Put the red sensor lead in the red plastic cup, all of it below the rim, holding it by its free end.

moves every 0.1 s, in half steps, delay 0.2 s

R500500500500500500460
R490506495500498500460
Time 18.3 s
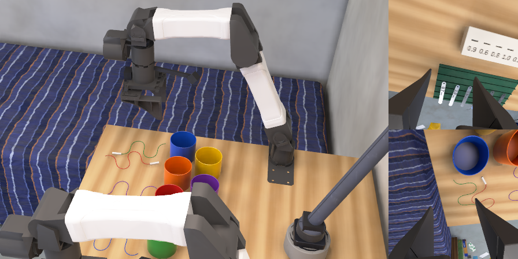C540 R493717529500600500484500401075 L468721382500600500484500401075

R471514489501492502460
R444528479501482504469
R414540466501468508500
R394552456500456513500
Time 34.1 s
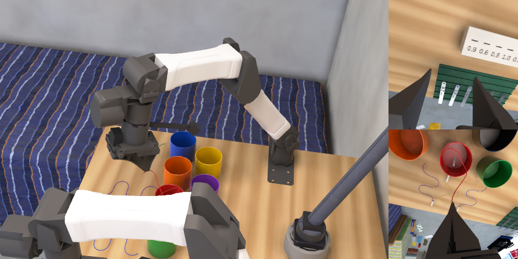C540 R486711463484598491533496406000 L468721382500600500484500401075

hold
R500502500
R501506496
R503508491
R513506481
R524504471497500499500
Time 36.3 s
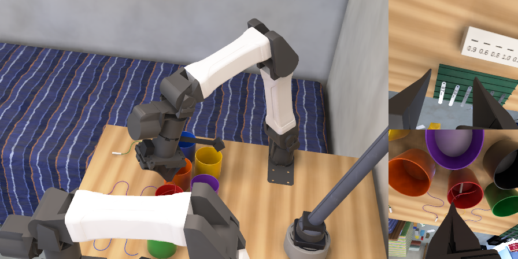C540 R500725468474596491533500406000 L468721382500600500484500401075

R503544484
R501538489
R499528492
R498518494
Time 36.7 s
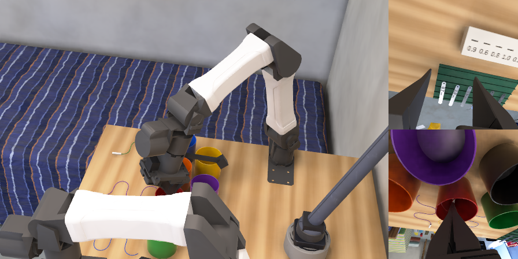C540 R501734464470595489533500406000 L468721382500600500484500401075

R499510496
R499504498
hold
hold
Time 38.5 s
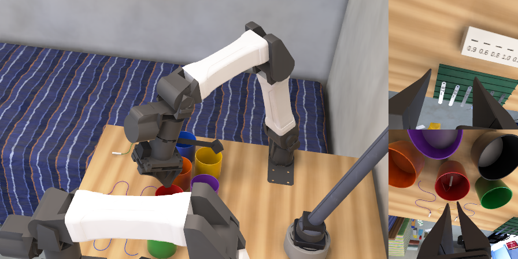C540 R497719463477597490533498406025 L468721382500600500484500401075

R489472506499500498500
hold
hold
hold
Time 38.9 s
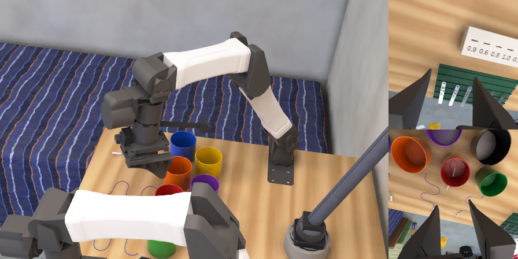C540 R493710464487599492532497405053 L468721382500600500484500401075

hold
hold
hold
hold
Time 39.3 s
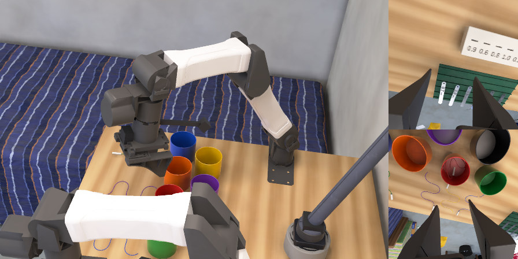C540 R492709464486599492532497405053 L468721382500600500484500401075

hold
hold
hold
hold
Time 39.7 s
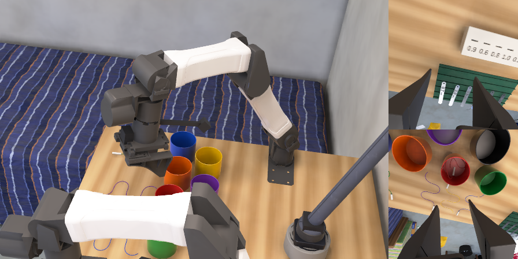C540 R492709464486599492532497405053 L468721382500600500484500401075

done
